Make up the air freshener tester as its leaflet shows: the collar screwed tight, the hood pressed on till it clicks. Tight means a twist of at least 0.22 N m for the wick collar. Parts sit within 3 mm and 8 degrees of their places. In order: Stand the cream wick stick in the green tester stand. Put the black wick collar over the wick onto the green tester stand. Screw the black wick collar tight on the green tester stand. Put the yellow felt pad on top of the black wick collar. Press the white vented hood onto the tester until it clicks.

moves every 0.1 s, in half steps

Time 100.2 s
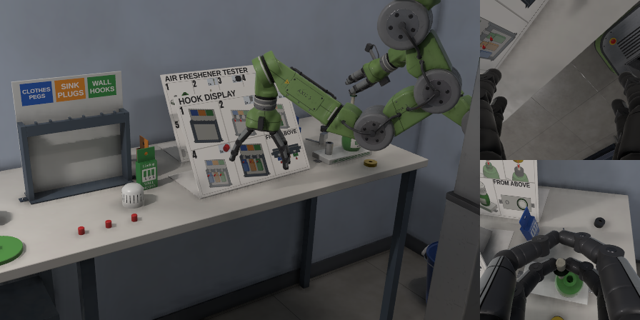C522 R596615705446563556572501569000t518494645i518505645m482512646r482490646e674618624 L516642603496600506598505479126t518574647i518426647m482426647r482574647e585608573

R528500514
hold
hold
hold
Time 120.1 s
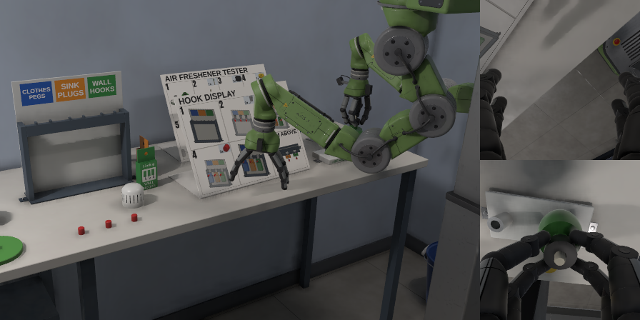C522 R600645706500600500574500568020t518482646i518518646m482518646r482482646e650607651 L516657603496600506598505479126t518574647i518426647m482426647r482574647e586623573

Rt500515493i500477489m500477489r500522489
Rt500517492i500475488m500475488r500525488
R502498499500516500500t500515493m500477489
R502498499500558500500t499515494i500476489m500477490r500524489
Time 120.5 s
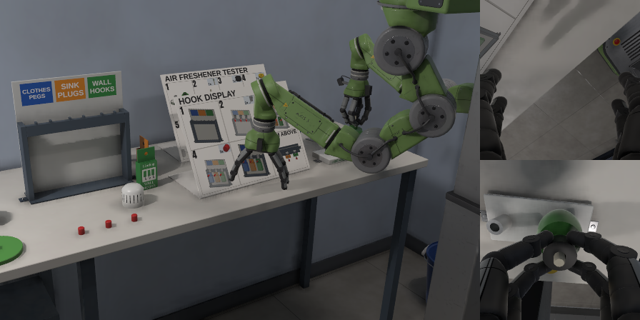C522 R600646706500600500576500565013t519486644i518515645m482514645r482485645e650607651 L516657603496600506598505479126t518574647i518426647m482426647r482574647e586623573

R502498499500594500500
R502498499500608500500r500524489
R502500499501610502500
R502500499501612502500
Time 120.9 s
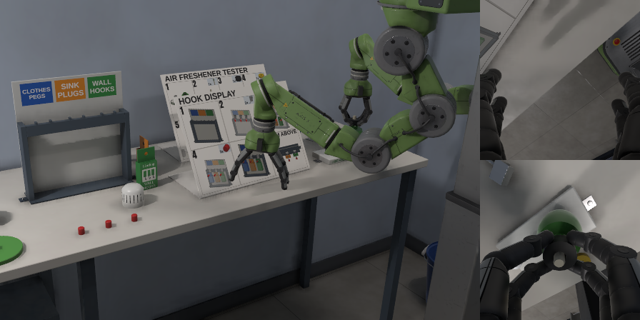C522 R600646706500600500599500488013t519486645i518515645m482514645r482485645e649610652 L516657603496600506598505479126t518574647i518426647m482426647r482574647e586623573

R502500499500612500500
R502500499500610500500
R502500499500610500500
R502500499500612500500
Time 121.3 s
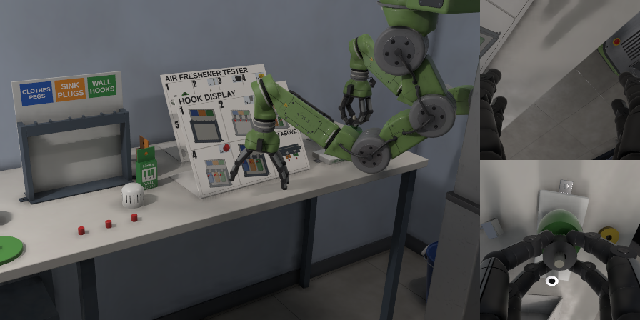C522 R600646706500600500569500427013t519486645i518515645m482514645r482485645e649611652 L516657603496600506598505479126t518574647i518426647m482426647r482574647e586623573

R502500499500612500500
R502500499500612500500
R503500498500612500500
R503500498500612500500
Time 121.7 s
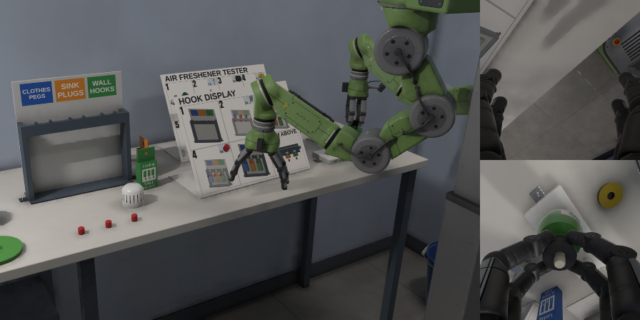C522 R600646706500600500486500401013t519486645i518515645m482514645r482485645e649611652 L516657603496600506598505479126t518574647i518426647m482426647r482574647e586623573

R502500499500612500500
R503500498501610502500
R503500498501610502500
R503500498500612500500
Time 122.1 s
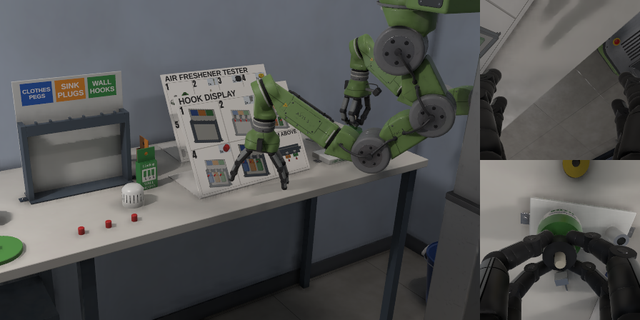C522 R600646706500600500426500433013t519486645i518515645m482514645r482485645e649612652 L516657603496600506598505479126t518574647i518426647m482426647r482574647e586623573

R503500498498612501500
R503500498500612500500
R503500498500612500500
R503500498500612500500
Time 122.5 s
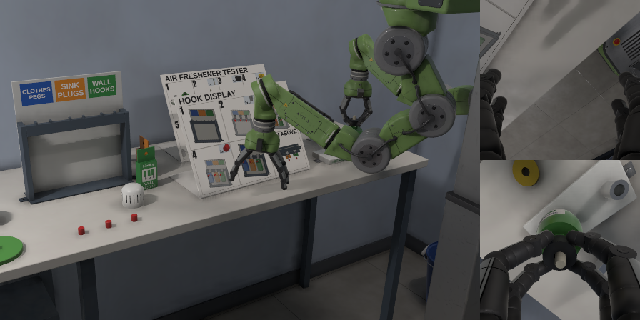C522 R600646706500600500400500507013t519486645i518515645m482514645r482485645e649611652 L516657603496600506598505479126t518574647i518426647m482426647r482574647e586623573

R503500498501612502500
R503500498501612502500
R503500498500612500500
R503500498498610501500
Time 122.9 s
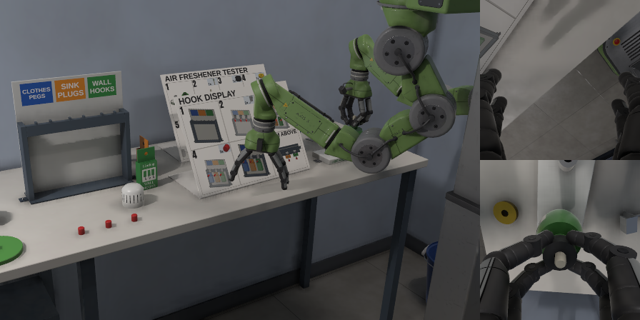C522 R600646706500600500443500582013t519486645i518515645m482514645r482485645e649612652 L516657603496600506598505479126t518574647i518426647m482426647r482574647e586623573

R503500498500612500500t499515493i501477489m501477489r501524488
R503500498501612502500
R503500498500594500500
R503500498500554500500
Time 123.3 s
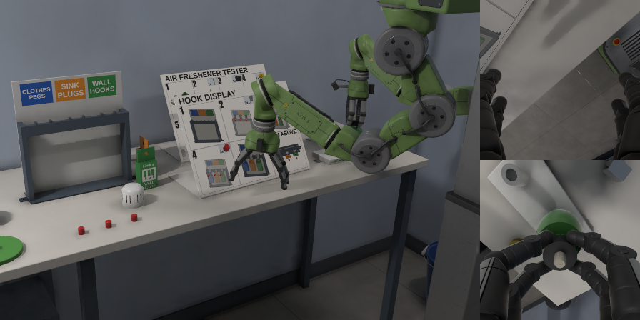C522 R600646706500600500510500599013t519486645i518515645m482514645r482485645e649612652 L516657603496600506598505479126t518574647i518426647m482426647r482574647e586623573

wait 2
Rt499513495i501480492m501480491r501521491
Rt499505498i500491497m500491497r500509497
Rt500499500i500501500m500500501r500499500
Rt500499500m500501500
Rt500499500i500501500m500501500r500499500
R502502499t500498500i500501500m500501500r500499500
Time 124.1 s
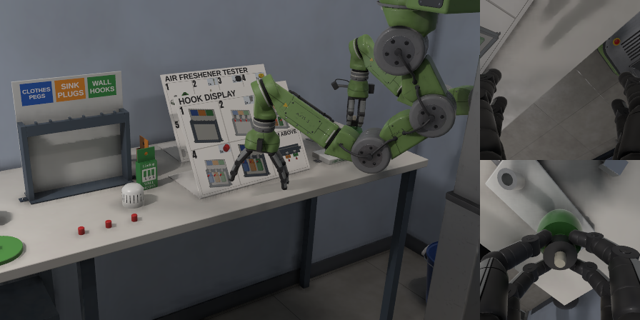C522 R601646706500600500513500599018t520484645i518518646m482517646r482483646e649612652 L516657603496600506598505479126t518574647i518426647m482426647r482574647e586623573

Rt500495500i500503500m500504500r500496500
Rt499492501i500506500m500508500r500493500
Rt499491501i500507500m500510500r500492500
Rt499495501i500505501m500506501r500495501
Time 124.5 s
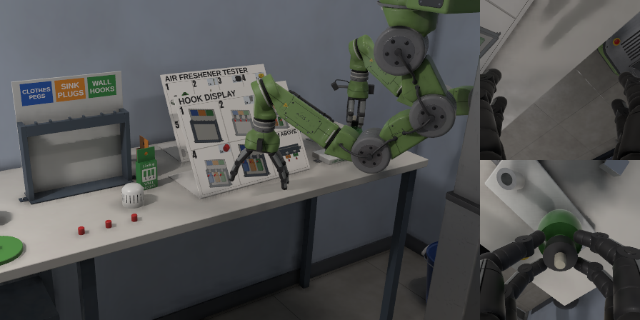C522 R601647706500600500513500599030t519477646i518523646m482523646r482477646e649612652 L516657603496600506598505479126t518574647i518426647m482426647r482574647e586623573

R502498499500498500500i500502501r500498501
R503498498500464500500m500499500
R503498498500422500500t500501500m500499500
R503498500500396500500
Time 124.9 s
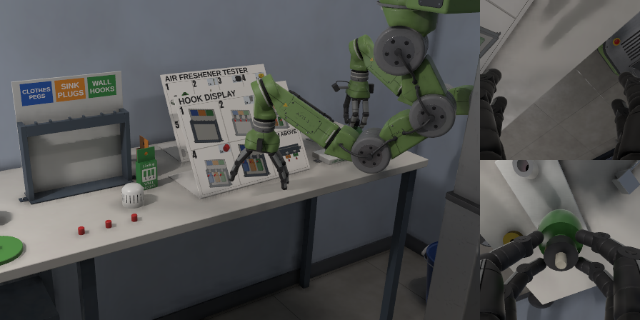C522 R601647706500600500478500597034t518475646i518525647m482525647r482475647e649611652 L516657603496600506598505479126t518574647i518426647m482426647r482574647e586623573

R503498500500390500500
R502498499500388500500
R502498499500388500500
R502498499500390500500
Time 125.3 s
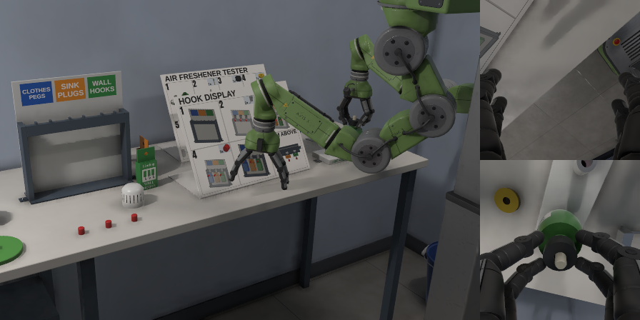C522 R600647706500600500414500552034t518475646i518525647m482525647r482475647e650608651 L516657603496600506598505479126t518574647i518426647m482426647r482574647e586623573

R502500499500390500500
R502498499500388500500
R502500499500390500500
R503498500500390500500
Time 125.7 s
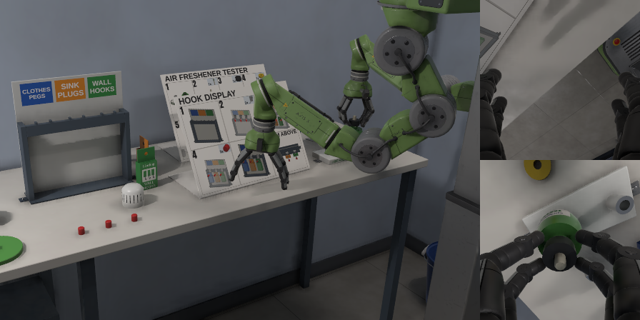C522 R600647706500600500401500485034t518475646i518525647m482525647r482475647e651604650 L516657603496600506598505479126t518574647i518426647m482426647r482574647e586623573

R503498500500390500500
R502498499500388500500
R503500498500390500500
R503498498500390500500
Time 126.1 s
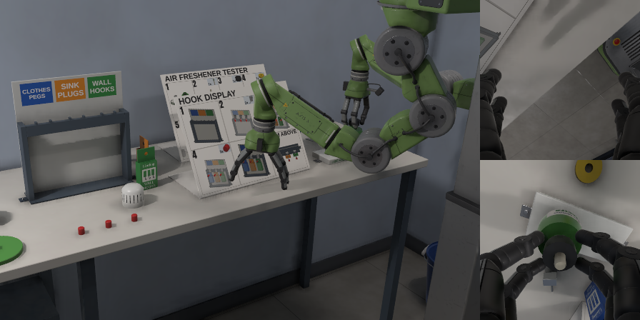C522 R601647706500600500450500413034t518475646i518525647m482525647r482475647e651600650 L516657603496600506598505479126t518574647i518426647m482426647r482574647e586623573

R503498498500388500500
R502498499500388500500
R502500499500388500500
R502498499500390500500e500492500
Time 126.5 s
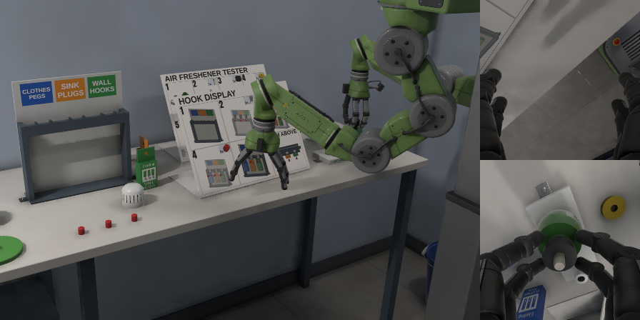C522 R600647706500600499528499404034t518475646i518525647m482525647r482475647e652596649 L516657603496600506598505479126t518574647i518426647m482426647r482574647e586623573

R502498499500390500500
R502498499500388500500e500500500
R502498499501388502500e500504500
R502500499501390502500
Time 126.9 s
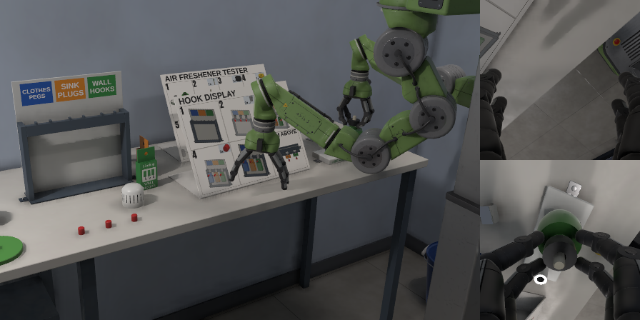C522 R600647706500600500588500452034t518475646i518525647m482525647r482475647e652596649 L516657603496600506598505479126t518574647i518426647m482426647r482574647e585623573

R502498499500390500500
R503498498500388500500
R502498499500388500500
R503500500500388500500
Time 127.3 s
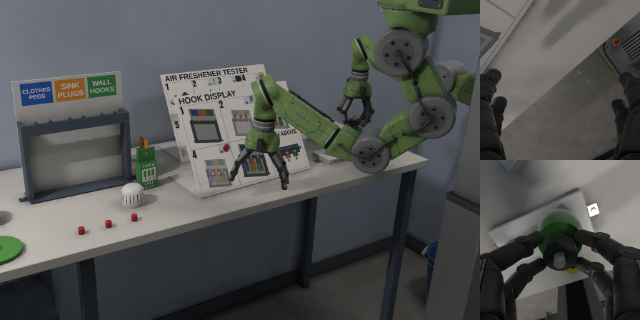C522 R600647706500600500595500530034t518475646i518525647m482525647r482475647e652593649 L516657603496600506598505479126t518574647i518426647m482426647r482574647e585623573

R503498500500392500500
R503498498500426500500
R503500498501466502500
Re495542504
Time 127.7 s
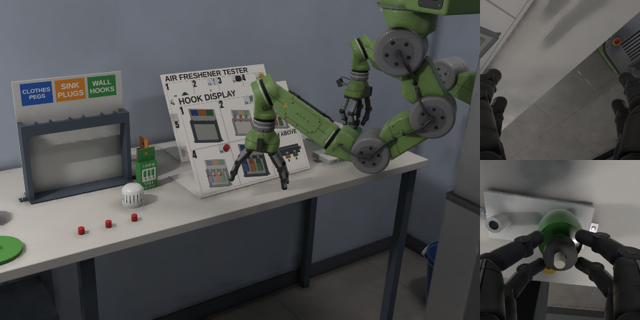C522 R601647706500600500573500568034t518475646i518525647m482525647r482475647e652590648 L516657603496600506598505479126t518574647i518426647m482426647r482574647e585623573

R502498499500500500500
hold
hold
Rt500501500i500498500m500498500r500502500
Rt500507500i500492500m500493500r500507500
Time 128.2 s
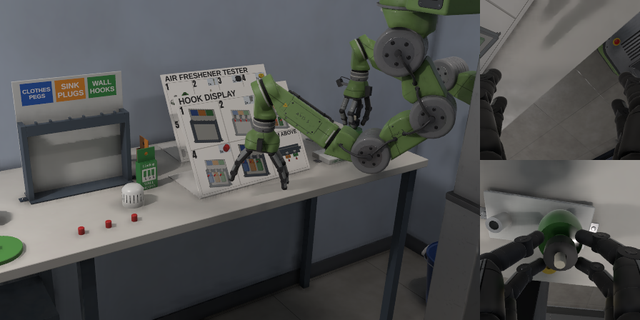C522 R600647706500600500574500568033t518476646i518525647m482525647r482475647e652590649 L516657603496600506598505479126t518574647i518426647m482426647r482574647e585623573

Rt500506500i500494500m500494500r500505500
Rt500506498i500490497m500490497r500510497
Rt500502500i500497500m500497500r500503500
Rt500504500i500500501m500496500r500504500
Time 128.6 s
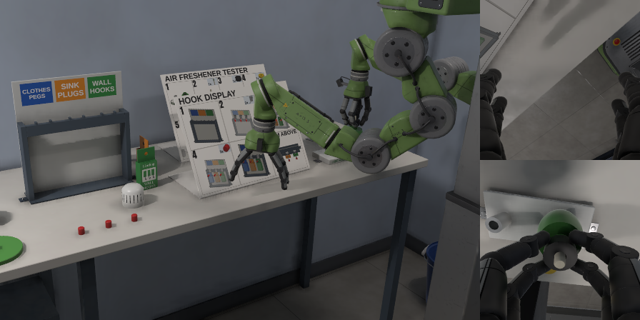C522 R600647706500600500574500568020t518482646i518518647m482517646r482483646e652590649 L516657603496600506598505479126t518574647i518426647m482426647r482574647e585623573

Rt500502500i500495499m500496499r500503499
Rt500509496i500484493m500485494r500515494
Rt500515493i500474487m500476488r500523489
Rt500516492i500474487m500475488r500524488
R502498499500504500500t500515493m500477489r500523489
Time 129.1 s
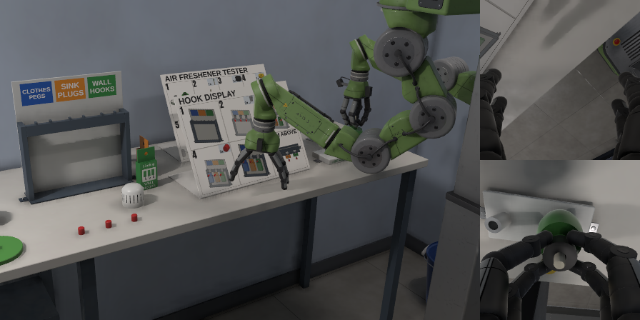C522 R601647706500600500574500568014t519485645i518515645m482514645r482485645e652590649 L516657603496600506598505479126t518574647i518426647m482426647r482574647e585623573

R502498499500536500500
R502498499501578502500i500476489
R502498499501604502500t499514494
R502498499500610500500
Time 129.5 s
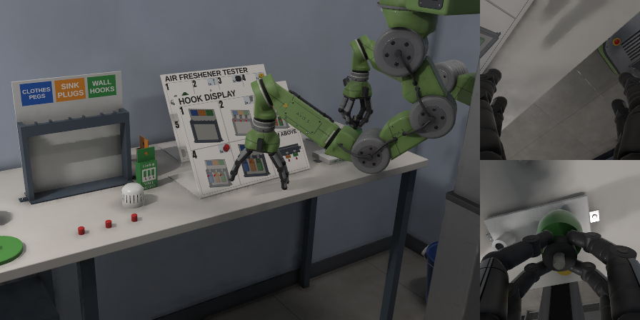C522 R601647706500600500596500528013t519485645i518515645m482514645r482485645e652593649 L516657603496600506598505479126t518574647i518426647m482426647r482574647e585623573

R502498499500612500500
R502498499500612500500
R502498499500612500500
R502498499500612500500
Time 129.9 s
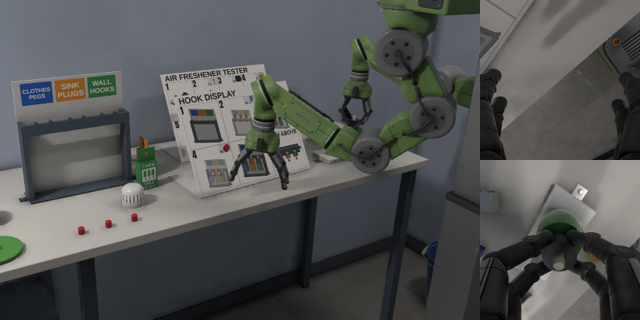C522 R600647706500600500591500459013t519485645i518515645m482514645r482485645e652598649 L516657603496600506598505479126t518574647i518426647m482426647r482574647e585623573

R502498499500610500500
R502498499500610500500
R502498499500612500500
R502498499500612500500
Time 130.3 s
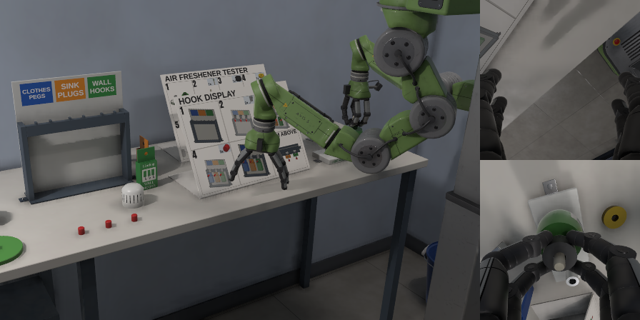C522 R600647706500600500525500403013t519485645i518515645m482514645r482485645e651602650 L516657603496600506598505479126t518574647i518426647m482426647r482574647e585623573

R502498499500610500500e493528508 Le498498501
R502498499500610500500
R503498498500612500500e498510504
R503498498500612500500
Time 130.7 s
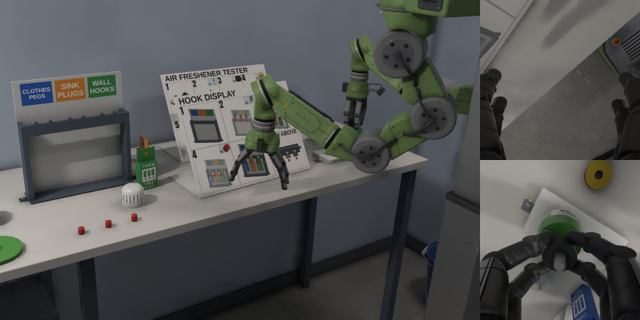C522 R600647706500600500448500414013t519485645i518515645m482514645r482485645e650607651 L516657603497600506598505479126t518574647i518426647m482426647r482574647e586623573

R503498498500612500500e498498501
R503498498500612500500e498498501
R503498498500610500500e500496500
R503498498501610502500e501500502
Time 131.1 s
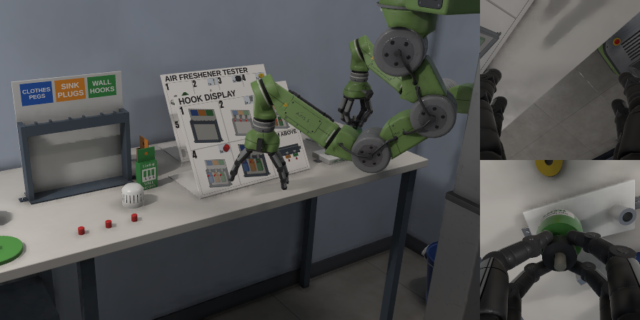C522 R600647706500600500403500477013t519485645i518515645m482514645r482485645e650607651 L516657603496600506598505479126t518574647i518426647m482426647r482574647e586622573

R503498498501612502500e498500501
R503498498498612501500e500498503
R503498498498612501500e500498503
R503498498500612500500e500500500
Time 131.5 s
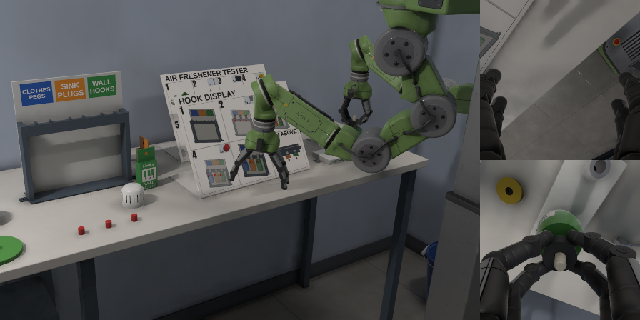C522 R600647706500600500416500554013t519485645i518515645m482514645r482485645e650607651 L516657603496600506598505479126t518574647i518426647m482426647r482574647e586622573

R503498498500612500500e500500500
R503498498501610502500
R503498498501610502500
R502498496500608500500
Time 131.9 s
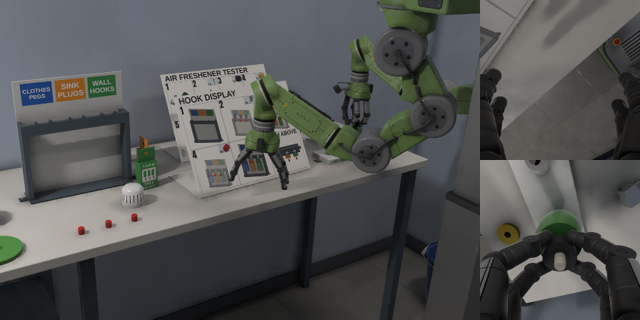C522 R601647706500600500469500595013t519485645i518515645m482514645r482485645e650609651 L516657603496600506598505479126t518574647i518426647m482426647r482574647e586622573

R500498497500576500500
R502498499500534500500
hold
hold
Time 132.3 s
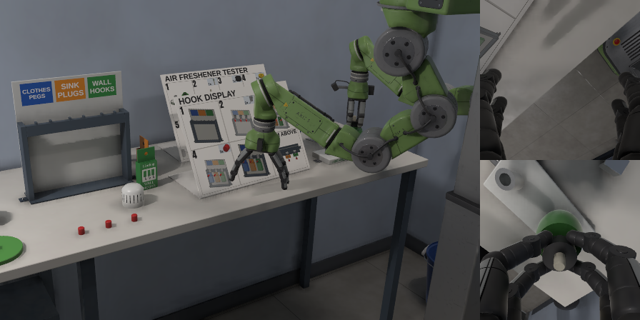C522 R601647706500600500514500599013t519485645i518515645m482514645r482485645e649611652 L516657603496600506598505479126t518574647i518426647m482426647r482574647e586622573

Rt499512495i501480491m501481492r501520491
Rt500505498i500491497m500492497r500509497
Rt500499500i500501500m500501500r500500501
Rt500499500r500499500
Rt500499500i500501500m500501500r500499500
Rt500498500i500501500m500501500r500498500
Rt500495500i500505500m500504500r500496500
Rt499492500i500508500m500508500r500493500
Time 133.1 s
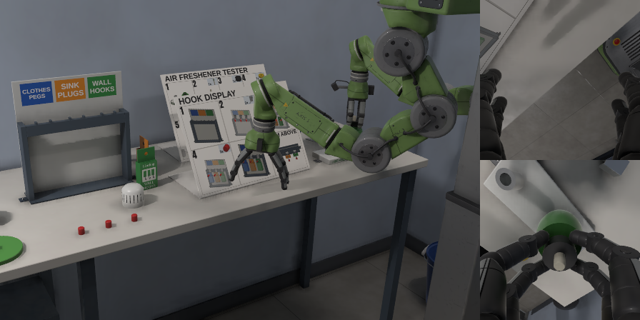C522 R600647706500600500513500599024t519480645i518520646m482518646r482481646e649611652 L516657603496600506598505479126t518574647i518426647m482426647r482574647e586622573

Rt499494501m500509501r500493501
Rm500505501
R503498498500498500500i500501501
R503498498500464500500
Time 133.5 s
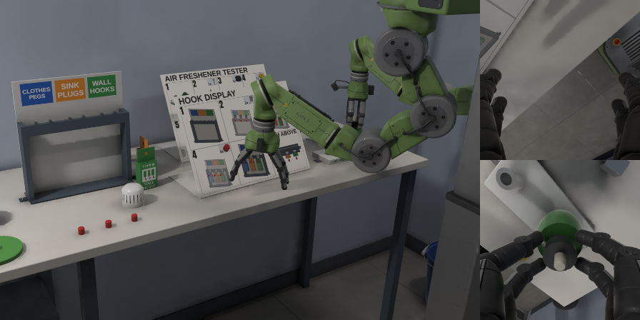C522 R601647706500600500511500599034t518475646i518525646m482525646r482475647e649610652 L516657603496600506598505479126t518574647i518426647m482426647r482574647e586622573

R502498499500422500500e504482495 Le498502501
R502498499500396500500
R502498499500390500500
R503500498500388500500
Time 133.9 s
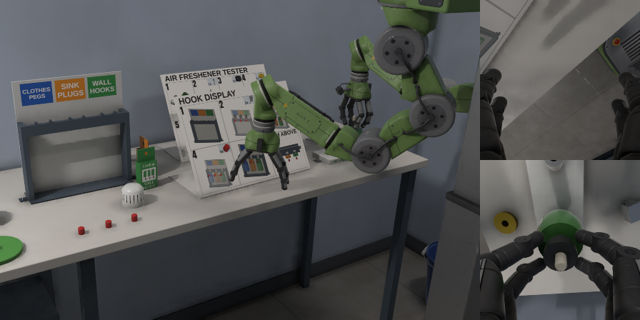C522 R600647706500600500441500581033t518475646i518525647m482525646r482475647e650607651 L516658603496600506598505479126t518574647i518426647m482426647r482574647e586623573

R502498499500388500500
R502500499500390500500
R502498499500390500500
R502498499500390500500
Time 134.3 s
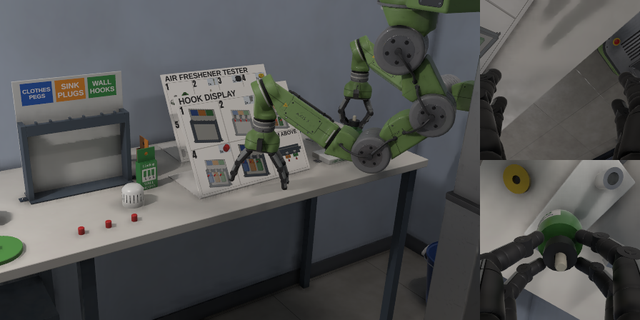C522 R600647706500600500401500515033t518475646i518525647m482525646r482475647e651603650 L516657603496600506598505479126t518574647i518426647m482426647r482574647e586623573

R502498499500388500500
R502500499500388500500
R503500498500388500500
R503498498500390500500
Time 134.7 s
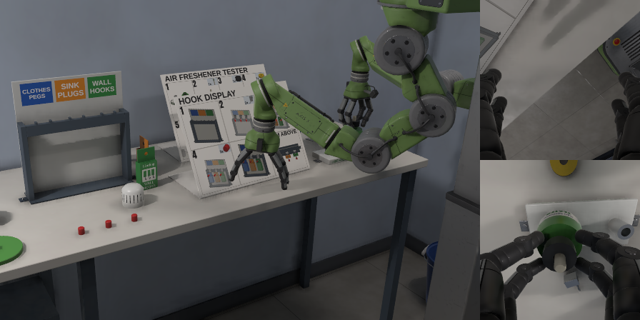C522 R600647706500600500421500439033t518475646i518525647m482525646r482475647e652600649 L516657603496600506598505479126t518574647i518426647m482426647r482574647e586623573

R503498500500390500500
R503498500500388500500
R502498499500388500500e498496501
R502498499500390500500
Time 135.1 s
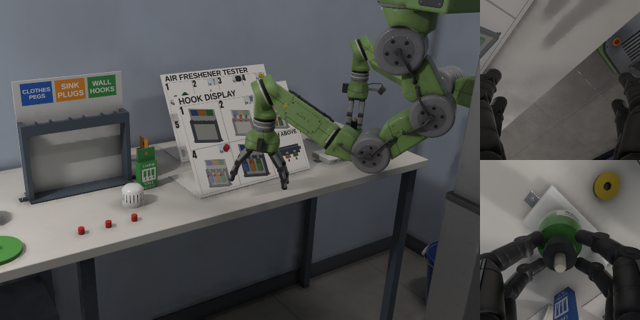C522 R601647706500600499488499401033t518475646i518525647m482525646r482475647e652597649 L516657603496600506598505479126t518574647i518426647m482426647r482574647e586623573

R502498499502390499500e498502501
R502498499502388499500
R502500496500388500500e498502501
R502498499500388500500e498502501
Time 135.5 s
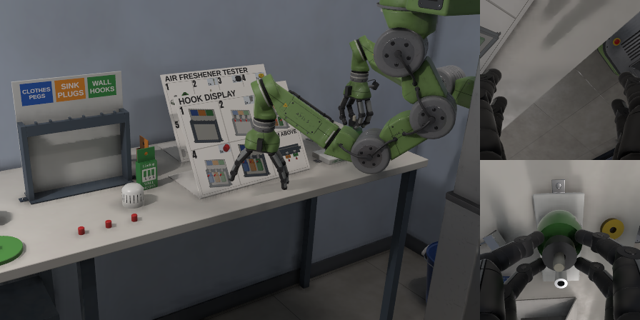C522 R600647706500600500555500416033t518475646i518525647m482525646r482475647e652597649 L516657603496600506598505479126t518574647i518426647m482426647r482574647e585623573

R502498499500390500500e498502501
R502498499500388500500e498500501
R502500499500388500500
R502500499500390500500e500504500 Le498498501
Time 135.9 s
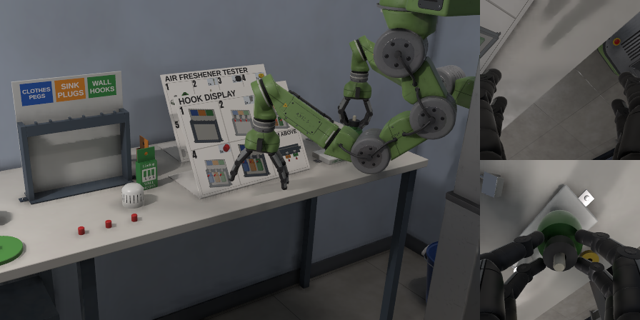C522 R600647706501600500600499490033t518475646i518525647m482525646r482475647e652597649 L516657603496600506598505479126t518574647i518426647m482426647r482574647e585623573

R503498498500390500500
R503498498500388500500
R502498499500392500500
R503500500500426500500
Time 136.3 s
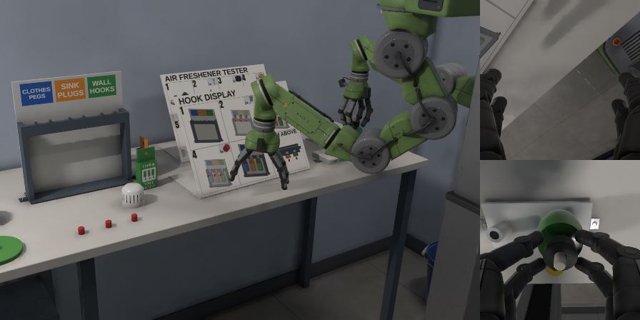C522 R600647706501600500578499562033t518475646i518525647m482525646r482475647e652595649 L516657603496600506598505479126t518574647i518426647m482426647r482574647e585623573

R503498500500466500500
hold
hold
Rt500501500i500498500m500499500r500502500
Rt500506500i500492500m500493500r500508500
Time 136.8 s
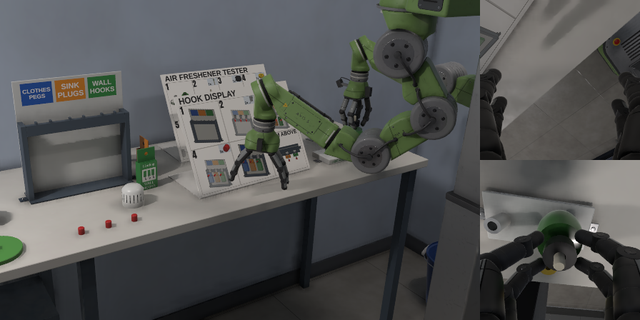C522 R601647706501600500574499568033t518475646i518524647m482525646r482475647e652594649 L516657603496600506598505479126t518574647i518426647m482426647r482574647e585623573

Rt500511500i500494500m500489500r500511500
Rt500507500i500494500m500495500r500505500
Rt500504500i500494500m500495500r500505500
Rt500505498i500491497m500492497r500508497
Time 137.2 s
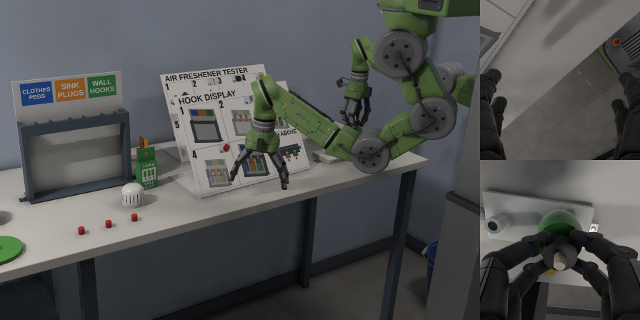C522 R600647706501600500574499568019t518483647i518518647m482518647r482482647e652594649 L516657603496600506598505479126t518574647i518426647m482426647r482574647e585623573

Rt500512495i500482492m500481492r500519492
Rt500519491i500474486m500473486r500527486
R502498499500504500500m500474487
R502498499500536500500i500476488
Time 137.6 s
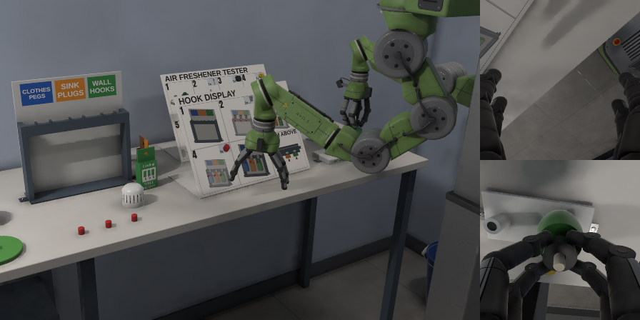C522 R601648706501600500574500567014t519485646i518515645m482515645r482486646e652594649 L516657603496600506598505479126t518574647i518426647m482426647r482574647e585623573

R502498499501578502500i500477489m500476488
R502498499501604502500
R502498499500612500500
R502498499500612500500
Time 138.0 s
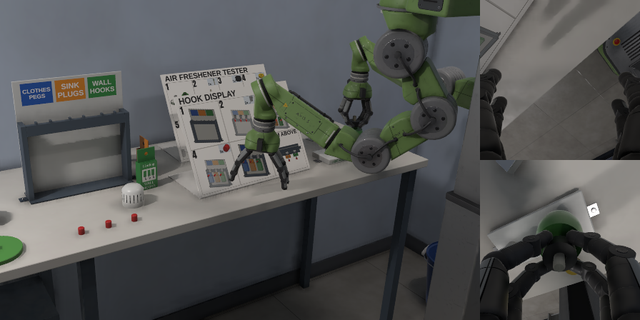C522 R600648706500600500600500508014t519485645i518515645m482515645r482486645e652598649 L516657603496600506598505479126t518574647i518426647m482426647r482574647e585623573

R502498499500612500500
R502498499500610500500
R502498499500610500500
R502498499500612500500
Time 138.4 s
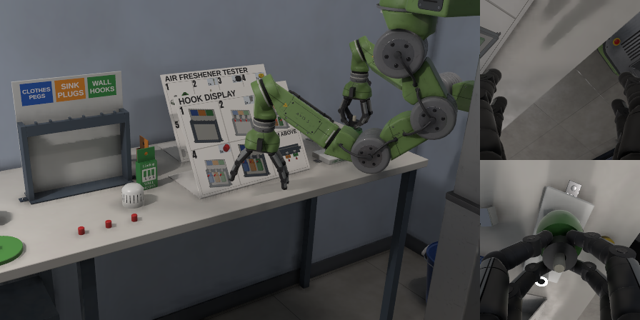C522 R600648706500600500576499435013t519485645i518515645m482515645r482486645e651602650 L516657603496600506598505479126t518574647i518426647m482426647r482574647e585623573

R502498499500612500500
R503498498500610500500
R503498498500610500500
R502498499500612500500e495510504
